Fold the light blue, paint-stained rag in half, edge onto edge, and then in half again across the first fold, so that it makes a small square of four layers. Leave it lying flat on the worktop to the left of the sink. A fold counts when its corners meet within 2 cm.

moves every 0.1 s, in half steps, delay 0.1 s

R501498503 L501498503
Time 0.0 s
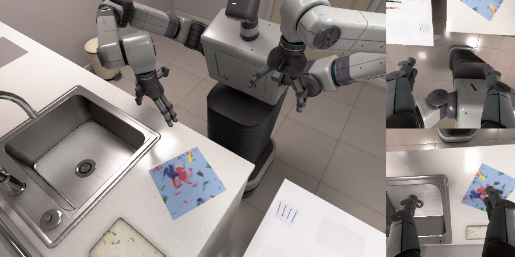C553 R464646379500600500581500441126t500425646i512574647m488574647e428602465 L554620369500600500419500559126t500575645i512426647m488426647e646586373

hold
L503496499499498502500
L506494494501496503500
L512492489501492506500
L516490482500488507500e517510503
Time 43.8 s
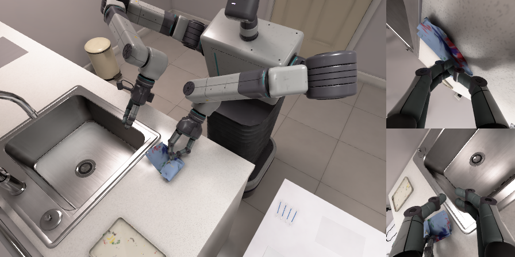C553 R437662380454573449476544586016t500483645i512516646m488516647e420609492 L477682358448564443579560495000t500503646i512498647m488494647e575591355

hold
R504496500 L504496500
R506496499 L506496499
hold
R504496500
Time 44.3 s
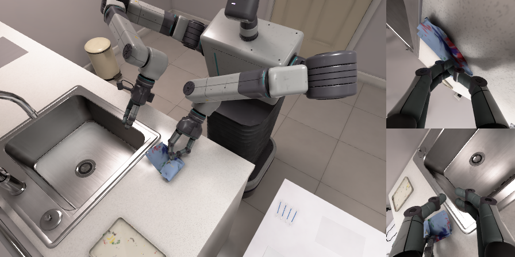C553 R437662380454573449476544586016t500483645i512516646m488516647e420609491 L477682357448564443579561495000t500503646i512498647m488494647e576591355

hold
hold
L500492496505492508500
L496484491510484518500
L493476484515478526500
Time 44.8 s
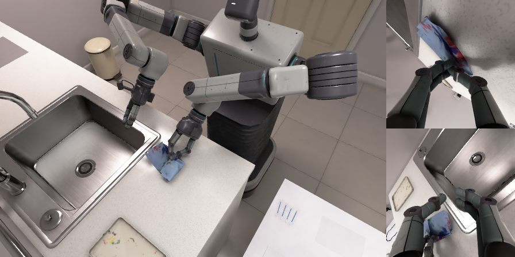C553 R437662380454573449476544586016t500483645i512516646m488516647e420609492 L477681357448563442577563499000t500503646i512498647m488494647e576591354

L495470478519474531500
L499464471527472536500
L503460464537472540500
L509458459543474544500
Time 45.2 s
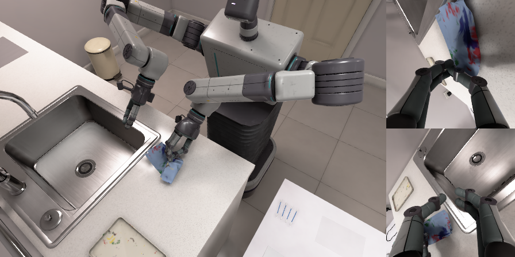C553 R437662380454573449476545586016t500483645i512516646m488516647e420609492 L475675352445560442559577524000t500503646i512498647m488494647e584595348

L517460458546478543500
L524460458550482548500e605550457
L528464459552486552500e613560463
L533470462550488553500e611568470
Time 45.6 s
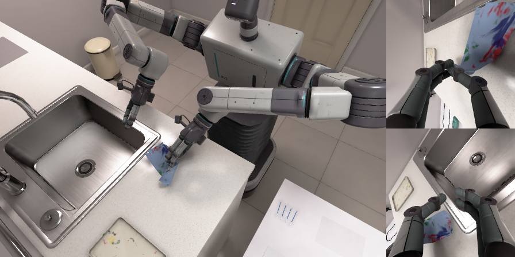C553 R437662380454573449476544586016t500483645i512516646m488516647e420609492 L478667343433558454526577559000t500502645i512498647m488494647e605604340

L537476464546490550500e603574480
L535484470540490546500
L531488473535488541500
L526494478528486534500
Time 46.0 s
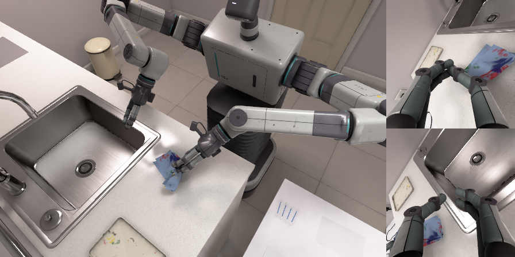C553 R437662380454573449476544586016t500483645i512516646m488516647e420609492 L485663336418544464496558582000t500502645i512498647m488494647e625619337

L521496485519488526500
L513498494510492514500
L506496499504498505500
hold
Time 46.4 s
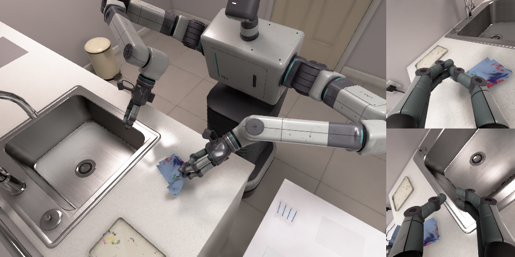C553 R437662380454573449476544586016t500483645i512516646m488516647e420609492 L489662333414536464482545587000t500502645i512498647m488494647e631625337

hold
hold
hold
L498498503
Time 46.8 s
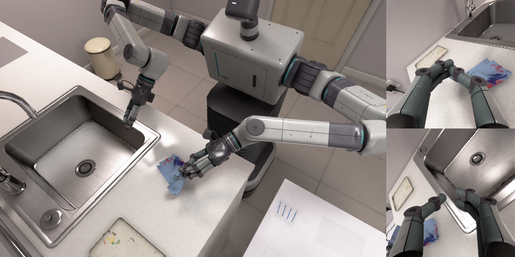C553 R437662380454573449476544586016t500483645i512516646m488516647e420609492 L489662333414536464482545588000t500502645i512498647m488494647e631625337

hold
hold
hold
hold
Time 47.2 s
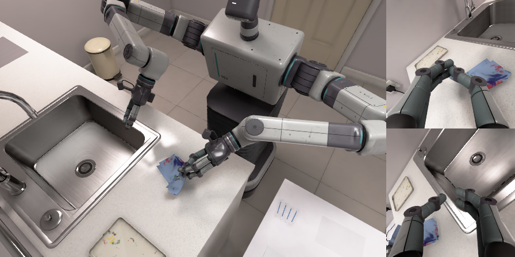C553 R437662380454573449476544586016t500483645i512516646m488516647e420609492 L488662333414536464482545588000t500502645i512498647m488494647e630625337

hold
hold
R530502483505514489500t500495500i500505500m500505500
R558510463509528478500t500494500i500506500m500506500
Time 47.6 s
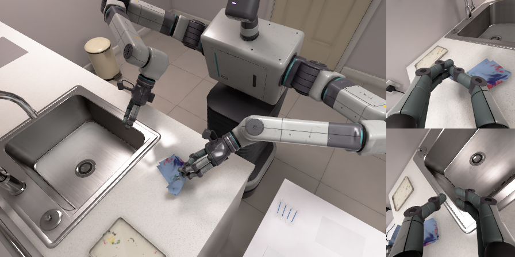C553 R437662380454573450477544587016t500483645i512516646m488516647e420608489 L488662333414536464482545587000t500502645i512498647m488494647e630625337

R581516447514538471500e534468370
R583520443514544466500t500497500e542480370
R581522447516546463500e541496379
R568524455516546463500m500501500
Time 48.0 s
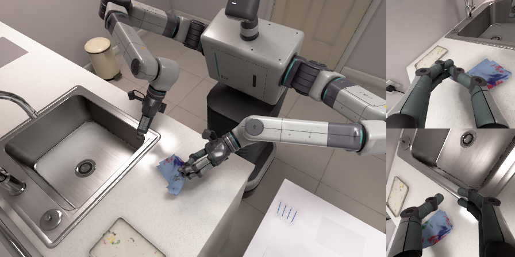C553 R454667369460587471512537592027t500477645i512522646m488521647e428603462 L488663333414536464482545588000t500502645i512498647m488494647e630625337

R557522462513546464500
R551528468513546464500
R540530473513544464500
R531532477513544464500
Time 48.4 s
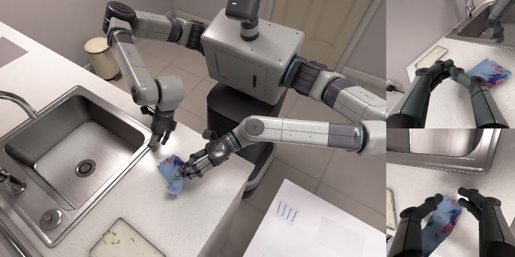C553 R466673361478597492549518585028t500477645i512522646m488522647e433609447 L488662333414536464482545587000t500502645i512498647m488494647e630625337

R521530482512542465500
R514528490511536471500
R507526497507522481500 L500496504
R502522501503508492500
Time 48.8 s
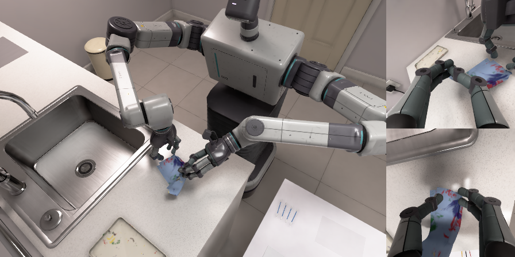C553 R471680358500600504573497568028t500477645i512522646m488522647e433617442 L488662333414536464482545588000t500502645i512498647m488494647e630625337

R500510504
hold
hold
hold
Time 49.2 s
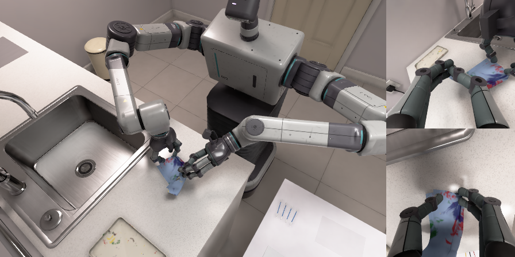C553 R471682358502600504574495567028t500477645i512522646m488522647e432618442 L488662333414536464482545587000t500502645i512498647m488494647e630625337

hold
hold
R498498503
R497498505
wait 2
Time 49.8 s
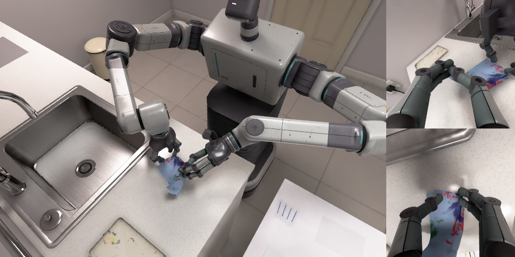C553 R471682358502600504574496567028t500477645i512522646m488522647e432618442 L488662333414536464482545588000t500502645i512498647m488494647e630625337

hold
R502504501499506502500
R504512500497510501500
R504512500
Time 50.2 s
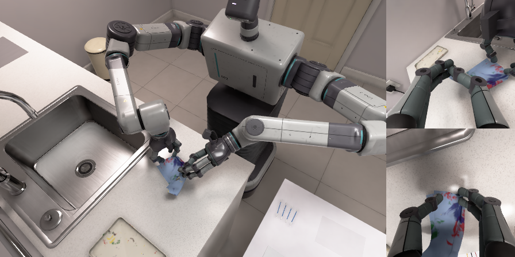C553 R471684358502600504576496565028t500477645i512522646m488522647e432618442 L488662333414536464482545588000t500502645i512498647m488494647e630625337

R502508501
hold
R501500503
hold
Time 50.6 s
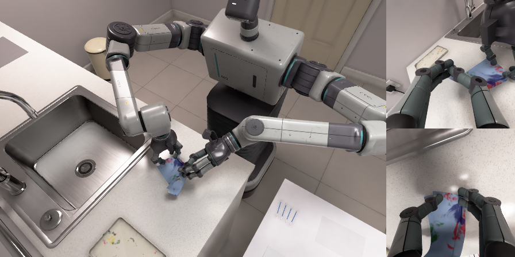C553 R471685358502600503577496564028t500477645i512522646m488522647e432619442 L488662333414536464482545588000t500502645i512498647m488494647e630625337

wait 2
R496498502500502500500t500496500i500505500m500504500
R496498500499502502500t500491500i500510500m500509500
R494498498i500509500
R496496500
R496496500500502500500
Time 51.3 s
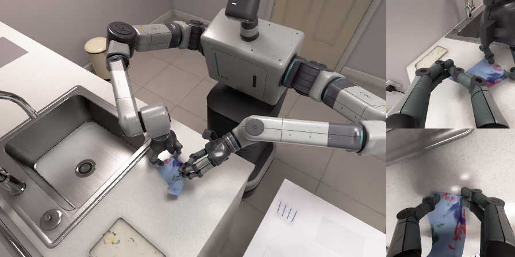C553 R470685357501600503577497563044t500469646i512530647m488530647e432619442 L488662333414536464482545588000t500502645i512498647m488494647e630625337

R496496500
R496498500
hold
hold
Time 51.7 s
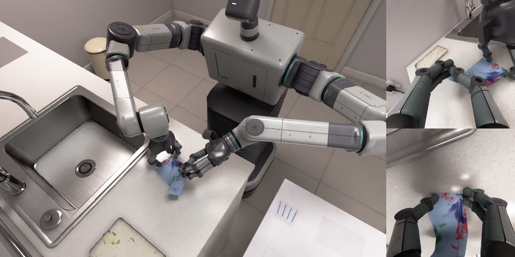C553 R469685356501600503578497563046t500468646i512531647m488531647e432619442 L488662333414536464482545588000t500502645i512498647m488494647e630625337

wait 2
R501490503t500502500i500499500m500498500
R501484503499502502500t500507499i500495499m500495499
R500482500501510503500t500511497i500492498m500492498e511486493
R500486500503518502500t500499500i500499500m500499500e514488490
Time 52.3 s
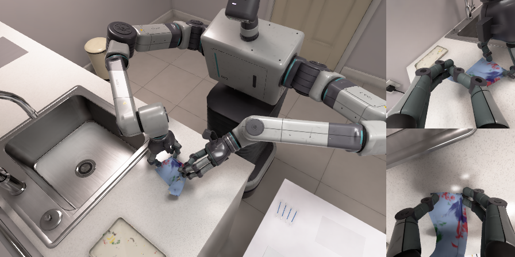C553 R469683356501600503579498562040t500472645i512529646m488528646e433617441 L488662333414536464482545588000t500502645i512498647m488494647e630625337

R498492499503522502500t500496501m500502501e511498486
R498498499502522501500
R500498500502514501500
Rm500501500
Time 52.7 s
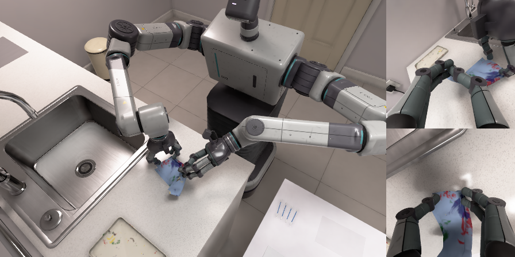C553 R469683355500600505587498549042t500470645i512529646m488528647e434616440 L488662333414536464482545588000t500502645i512498647m488494647e630625337

hold
hold
R499506502500502500500
R498512503500504500500
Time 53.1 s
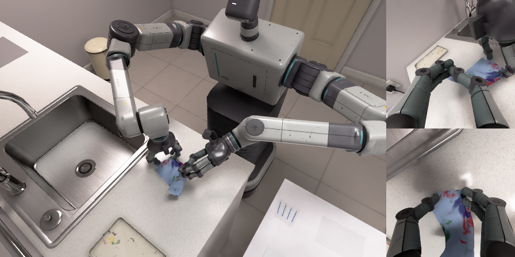C553 R469683355500600505588498548042t500470646i512529646m488529647e434617440 L488662333414536464482545588000t500502645i512498647m488494647e630625337

R498514503
R498508503
hold
R501500503
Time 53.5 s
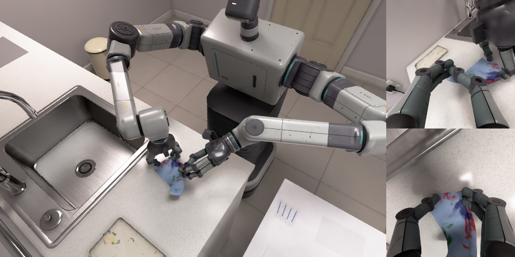C553 R469685355500600506588497547042t500470645i512529646m488529647e434618440 L488662333414536464482545588000t500502645i512498647m488494647e630625337

hold
hold
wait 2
R499500502500498500500t500499500i500501500m500501500
R496500500500496500500t500492500i500507500m500508500
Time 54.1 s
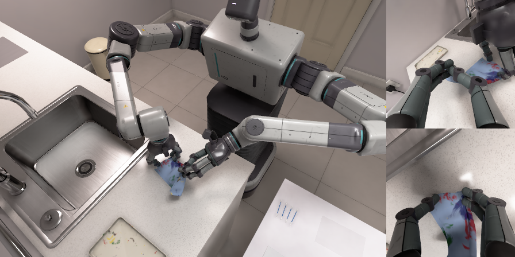C553 R469685355500600505588498547042t500470645i512529646m488529647e434618440 L488662333414536464482545588000t500502645i512498647m488494647e630625337

R494500498500494500500t500490500i500508500m500510499
R495500497500494500500t500489500m500510499
R497500498500494500500t500492500i500503500m500508499
R496498500t500494500m500502500
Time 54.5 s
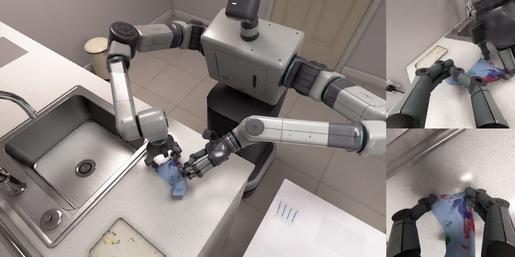C553 R468685354499600505587498550059t500461645i512536646m488538646e434618439 L488662333414536464482545588000t500502645i512498647m488494647e630625337

R497498501500496500500m500498500
Rt500499500m500497501
hold
Rt500502500
